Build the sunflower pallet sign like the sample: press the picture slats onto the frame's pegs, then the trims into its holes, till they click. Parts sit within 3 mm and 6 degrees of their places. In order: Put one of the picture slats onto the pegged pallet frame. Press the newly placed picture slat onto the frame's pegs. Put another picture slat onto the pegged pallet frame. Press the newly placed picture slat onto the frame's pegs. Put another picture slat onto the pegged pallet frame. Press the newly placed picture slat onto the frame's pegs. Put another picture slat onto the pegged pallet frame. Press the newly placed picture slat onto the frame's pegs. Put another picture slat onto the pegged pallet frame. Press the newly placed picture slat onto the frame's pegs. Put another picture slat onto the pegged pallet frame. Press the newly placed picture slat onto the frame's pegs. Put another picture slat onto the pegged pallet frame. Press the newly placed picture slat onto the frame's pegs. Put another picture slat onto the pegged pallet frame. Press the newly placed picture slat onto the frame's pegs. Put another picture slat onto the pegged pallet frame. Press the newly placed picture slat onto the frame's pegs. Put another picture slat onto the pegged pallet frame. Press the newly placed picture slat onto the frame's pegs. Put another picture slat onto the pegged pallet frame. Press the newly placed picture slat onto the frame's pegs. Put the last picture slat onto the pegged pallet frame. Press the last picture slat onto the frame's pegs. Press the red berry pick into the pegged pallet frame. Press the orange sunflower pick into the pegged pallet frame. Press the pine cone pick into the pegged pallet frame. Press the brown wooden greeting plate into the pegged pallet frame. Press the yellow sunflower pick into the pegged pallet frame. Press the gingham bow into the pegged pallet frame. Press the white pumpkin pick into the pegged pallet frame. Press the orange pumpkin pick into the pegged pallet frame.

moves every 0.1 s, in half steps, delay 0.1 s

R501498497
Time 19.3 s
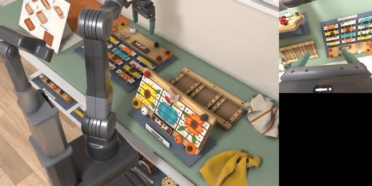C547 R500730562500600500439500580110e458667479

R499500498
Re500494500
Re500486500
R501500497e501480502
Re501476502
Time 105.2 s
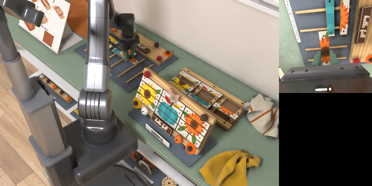C547 R486792577501600500572500569027e462660526

R592498435
R592498435
R592498435499500498500
R592498435
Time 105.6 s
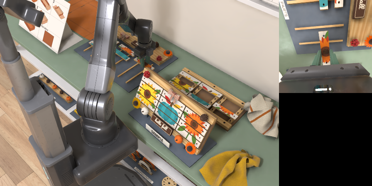C547 R506792563500600500572500569027e474658521

R593498437
R593498437
R590498437499498498500
R590498437
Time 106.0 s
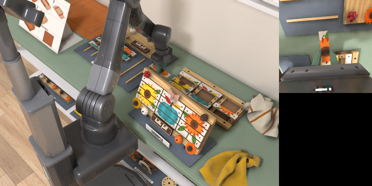C547 R526792550501600500572500570027e486658515

R592498435
R592500435
R590500437
R591498438
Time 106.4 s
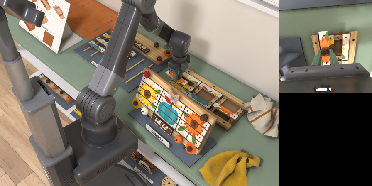C547 R546792537501600500571500570027e498660508

R592498435
R590498437500498500500
R590498437
R591498438
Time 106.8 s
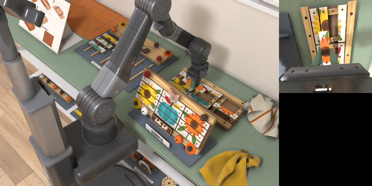C547 R567792523500600500571500571027e510663501

R591500438499500498500
R591500438
R588504438
R585506440499498498500
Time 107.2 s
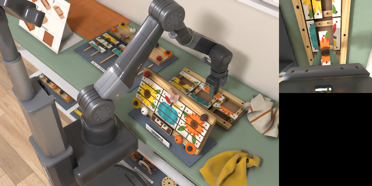C547 R587793510501600499571500571027e522669494

R569510453
R551514465
R535520474
R525522480
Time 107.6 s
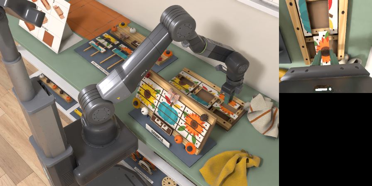C547 R600796502501600499570500571027e530676490

R514520488
R505516497
R500510500
R498504501
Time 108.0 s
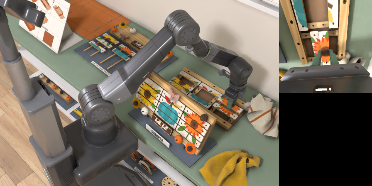C547 R602800500501600499570500571027e533679490

hold
R497500499
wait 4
R497498502
hold
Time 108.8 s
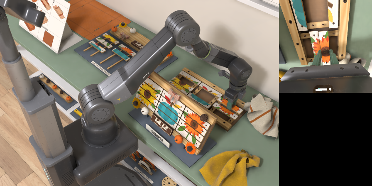C547 R602801500501600499570500571027e533680490

R497496502
hold
R497498499
hold
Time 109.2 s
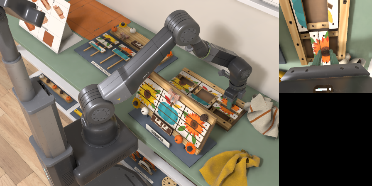C547 R602801501501600499570500571027e533679490

R497502499
R497508499
R497512499
R497512499
R497508499
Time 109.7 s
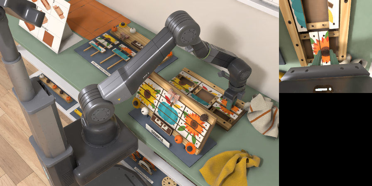C547 R602803500501600499570500571027e534681491

hold
hold
hold
R500498500500500500510
R500498500500500500507
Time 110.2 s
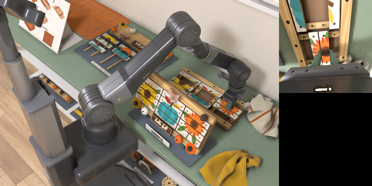C547 R602804500501600499570500571027e534681491

R497498499
hold
R498494501
R497486502501500502500
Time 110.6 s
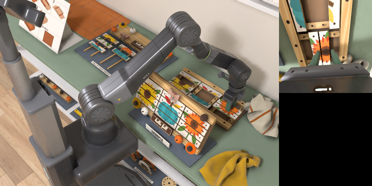C547 R602803500501600499570500571034e534681491

R497484502501500502480
hold
hold
hold
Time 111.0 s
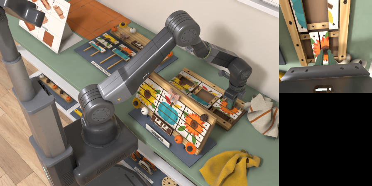C547 R601801501500600499570500571014e533680490

R497502499
R497510499
R497516499
R497518499
R497518499
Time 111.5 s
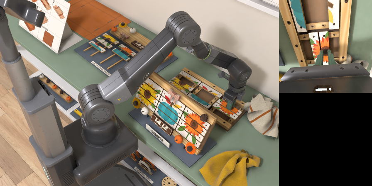C547 R601803501500600500570500571014e534681491

R497526499
R497528499
R497528499
hold
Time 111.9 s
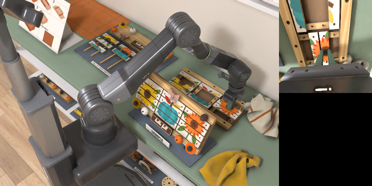C547 R601804501500600500570500571014e535682491

hold
R497512499
R497496499
R496476501
R492456503499500498526
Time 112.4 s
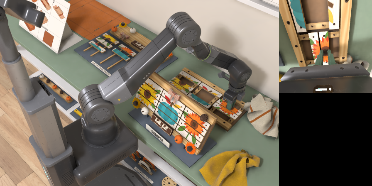C547 R601802501500600499570501571014e534681491

R482450510
R470458520
R453470537
R436478551
